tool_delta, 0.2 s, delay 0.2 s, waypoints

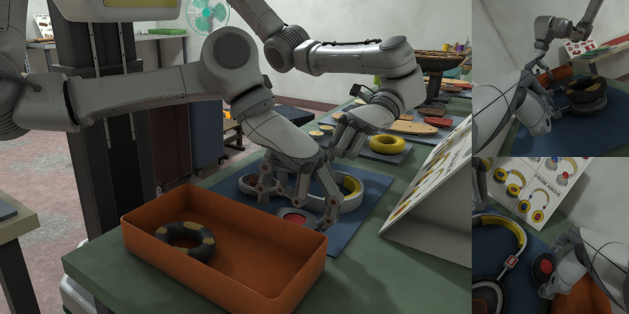R 85 272 446, 0 100 0, 79 0 -61, 84, tips 10 0 134, 26 101 136, 7 101 135, -11 45 68. L 180 277 609, -48 86 -18, 52 44 73, 0, tips 23 -48 86, 19 -52 135, 7 -47 81, -11 -44 71. Base. Camera 310, 0 39 92, 100 0 0

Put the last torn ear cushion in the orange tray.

R556448469501500498517t499492500i500508500m500510500r500499503 L499504508499500499500t500500500i499500500m500501500r500500500 B500499500
